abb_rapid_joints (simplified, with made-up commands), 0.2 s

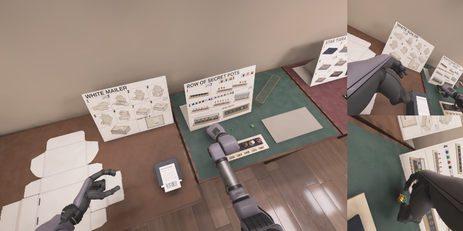R joints 1 6 80 -5 -35 -29, 505 -361 18, 20 -45 -87, 91 41 0, 18, tips 15 23 108, 23 69 109, 5 44 74, -11 40 66, -27 38 60. L joints -26 23 135 51 -52 52, 369 170 237, 8 -90 -43, -95 -20 23, 48, tips 15 -16 124, 23 -78 126, 5 -78 125, -11 -40 66, -27 -37 59. Torso joints 581. Base. Head -17 60. Camera 224 -20 877, 47 -15 -87, -30 -96 0
T_ROB_R: MoveAbsJ [0.6,5.7,80.3,-4.8,-35.4,-29.1], v10, fine, tool0;
T_ROB_R: g_MoveTo 18.3;
T_ROB_R: Set_thumb [15.5,23.2,108.1];
T_ROB_R: Set_index [22.9,69.3,109.3];
T_ROB_R: Set_middle [5.0,43.8,73.8];
T_ROB_R: Set_ring [-11.3,40.0,66.2];
T_ROB_R: Set_little [-27.0,37.6,59.6];
T_ROB_L: MoveAbsJ [-25.7,22.9,134.7,51.3,-51.7,51.8], v10, fine, tool0;
T_ROB_L: g_MoveTo 47.8;
T_ROB_L: Set_thumb [15.3,-15.7,124.4];
T_ROB_L: Set_index [23.3,-78.5,125.5];
T_ROB_L: Set_middle [5.0,-78.5,125.4];
T_ROB_L: Set_ring [-11.3,-40.2,65.7];
T_ROB_L: Set_little [-27.0,-37.5,59.4];
Set_torso [581.0];
Set_base [0.0,0.0,0.0];
Set_head [-17.2,60.2];

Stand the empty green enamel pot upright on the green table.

T_ROB_R: MoveAbsJ [-0.6,5.2,85.4,-5.1,-39.3,-29.3], v150, fine, tool0;
T_ROB_R: g_MoveTo 18.7;
T_ROB_R: Set_thumb [15.4,23.3,108.1];
T_ROB_R: Set_index [23.2,69.4,109.2];
T_ROB_R: Set_middle [5.0,43.9,73.4];
T_ROB_R: Set_ring [-11.3,40.0,66.3];
T_ROB_R: Set_little [-27.2,37.6,59.3];
T_ROB_L: g_MoveTo 48.0;
T_ROB_L: Set_thumb [15.4,-15.5,124.4];
T_ROB_L: Set_index [23.5,-78.5,125.5];
T_ROB_L: Set_ring [-11.4,-40.2,65.8];
T_ROB_L: Set_little [-27.0,-37.2,59.3];
Set_base [0.0,-0.1,0.0];
